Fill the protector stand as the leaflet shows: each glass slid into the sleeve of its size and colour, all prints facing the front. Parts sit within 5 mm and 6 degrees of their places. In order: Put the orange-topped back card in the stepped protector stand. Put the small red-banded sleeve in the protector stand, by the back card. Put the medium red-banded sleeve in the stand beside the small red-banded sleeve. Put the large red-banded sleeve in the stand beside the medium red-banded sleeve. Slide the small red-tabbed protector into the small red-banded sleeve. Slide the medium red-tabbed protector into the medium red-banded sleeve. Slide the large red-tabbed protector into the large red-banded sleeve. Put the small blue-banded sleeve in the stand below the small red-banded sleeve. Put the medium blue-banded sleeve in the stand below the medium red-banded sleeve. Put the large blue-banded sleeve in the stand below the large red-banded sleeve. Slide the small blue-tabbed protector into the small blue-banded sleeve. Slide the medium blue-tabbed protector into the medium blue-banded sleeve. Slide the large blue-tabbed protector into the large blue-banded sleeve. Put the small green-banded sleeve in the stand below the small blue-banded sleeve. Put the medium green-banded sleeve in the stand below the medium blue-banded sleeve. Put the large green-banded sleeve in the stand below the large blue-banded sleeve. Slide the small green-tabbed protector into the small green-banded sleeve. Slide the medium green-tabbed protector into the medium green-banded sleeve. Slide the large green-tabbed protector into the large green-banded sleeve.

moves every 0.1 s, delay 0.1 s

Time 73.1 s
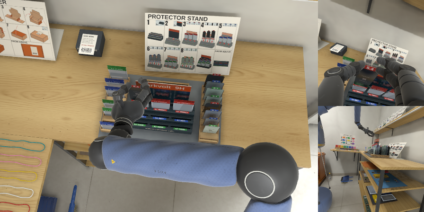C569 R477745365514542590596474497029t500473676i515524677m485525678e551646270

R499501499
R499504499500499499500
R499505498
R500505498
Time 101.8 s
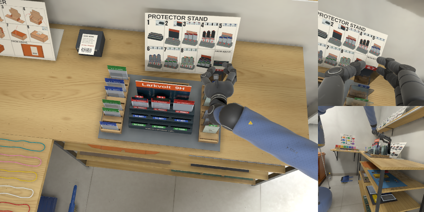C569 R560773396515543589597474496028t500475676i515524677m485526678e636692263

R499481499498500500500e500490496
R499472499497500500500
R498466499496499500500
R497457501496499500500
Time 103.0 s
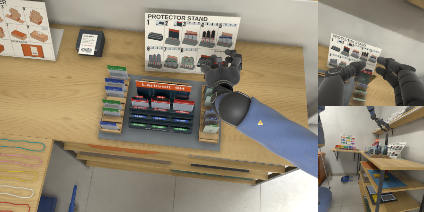C569 R553730383513551585597475500026t500475676i515524677m485523678e633670254

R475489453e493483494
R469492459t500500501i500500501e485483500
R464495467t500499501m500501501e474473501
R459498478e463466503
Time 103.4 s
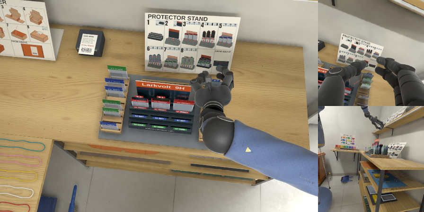C569 R540726363513551585597475500025t500476677i515524678m485523678e626658251

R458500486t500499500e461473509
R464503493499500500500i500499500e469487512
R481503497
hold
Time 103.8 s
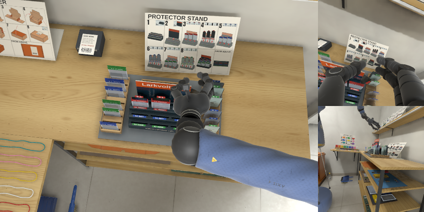C569 R527727360513551585597475500026t500475677i515524678m485524678e612649254

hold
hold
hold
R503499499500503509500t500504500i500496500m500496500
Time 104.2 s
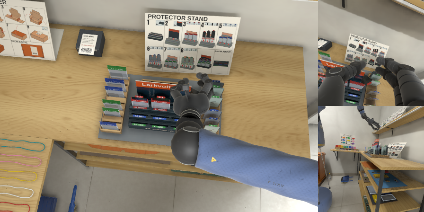C569 R527727360513551585597475500026t500475677i515524678m485524678e612649254

R510501499499507520500t500503499i500497499m500497499
R518502498498511531500t500508498i500494498m500493498
R522503498496514538500t500502499i500498499m500498499e553535485
R525505499494516543500t500505499i500496499m500496499e556540482
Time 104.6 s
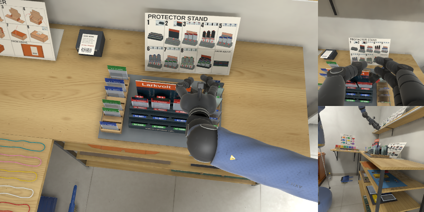C569 R534728360504558582598516484015t500481675i515519677m485518677e629659250

R525507500493518544500t500499501i500501501m500500501e556544480
R525510500490519544500t500503500i500498500m500498500e550546481
R524512501488520544500t500497501i500502501m500502501e546546480
R523514502486521542500e539543482
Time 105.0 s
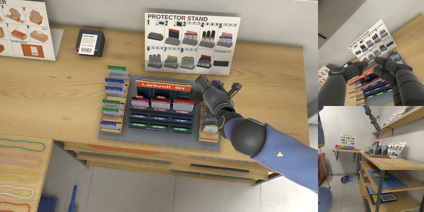C569 R544733360487565574560565454013t500482676i515518677m485517678e649676242

R522516502485521541500e533541483
R520518503482522540500
R519519503480523539500
R517520504478523537500
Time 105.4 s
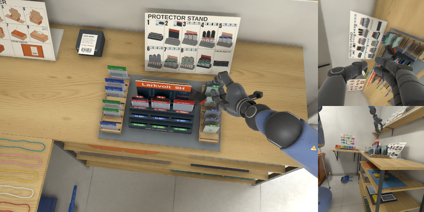C569 R553742361470571564498567426018t500479676i515519678m485519678e660691236

R516522504477524536500e516530491
R514523503475524534500e512524493
R512524503473524533500
R508524503471524531500
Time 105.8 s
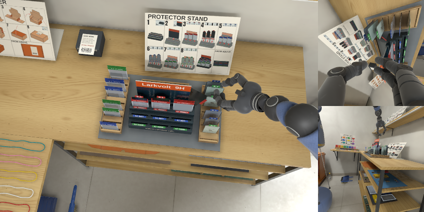C569 R559752363454573551444522420018t500479676i515520678m485519678e665702234

R507527503469525529500
R504526503468525527500
R502527502467525526500e498518508
R500527501465524524500
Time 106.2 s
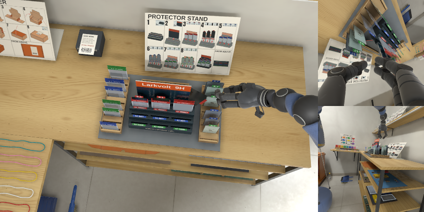C569 R561764364441572536422460452018t500479676i515520678m485519678e665710237

R499526501465523522500
R498526502466522518500
R497524502468519515500
R495520501475514511500
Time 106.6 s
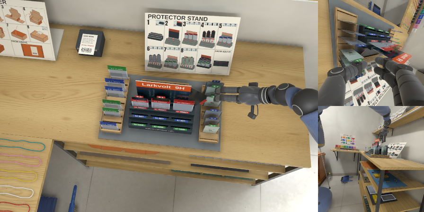C569 R560776365431569521431428507018t500479676i515520678m485519678e662718242

R493518500482510507500
R493514499491506504500
R494512499
R495509499500500500500e498501503
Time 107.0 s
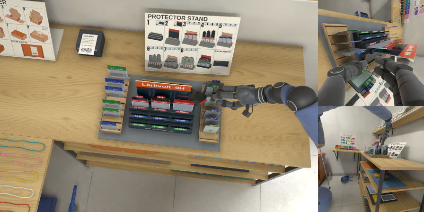C569 R558783365428567517438426526018t500479676i515520678m485519678e661723245

R496505499e498500503
R497501499
hold
hold
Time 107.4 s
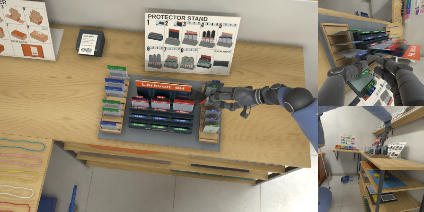C569 R557785365428567517437426525018t500479676i515520678m485519678e660723246

hold
R499498499
hold
R499498500
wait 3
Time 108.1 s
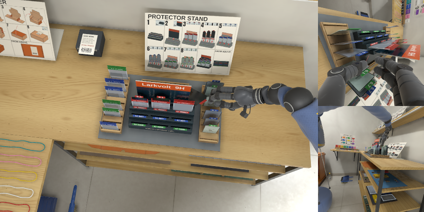C569 R557785366428567517437426525018t500479676i515520678m485519678e660723246

R495502501496499502500
R491505503492498503500
R487508505494498502500
R486509505498499501500
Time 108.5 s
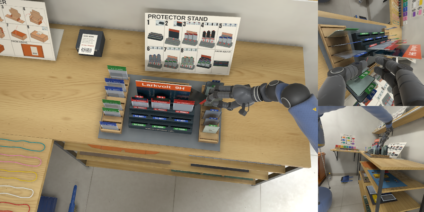C569 R554787367425566510439426530018t500479676i515520678m485519678e656723251

R487511502
R489512500
R492511498
R494512497
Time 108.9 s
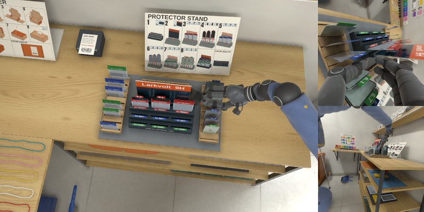C569 R550793368425566510439426530018t500479676i515520678m485519678e654726253

R496511497
R497508499
R497505500
R496503500
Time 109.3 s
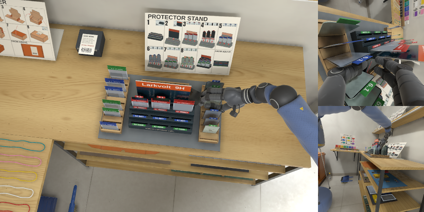C569 R548797368425566510439426530018t500479676i515520678m485519678e654728254

R496503501
R496502501
R497501500
hold
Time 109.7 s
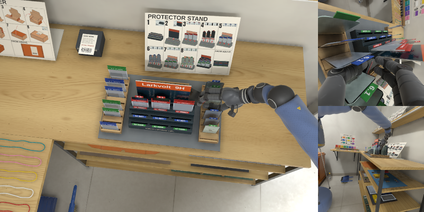C569 R547799368425566510439426530018t500479676i515520678m485519678e653729255

hold
hold
R497500499
R494502499
R491504500
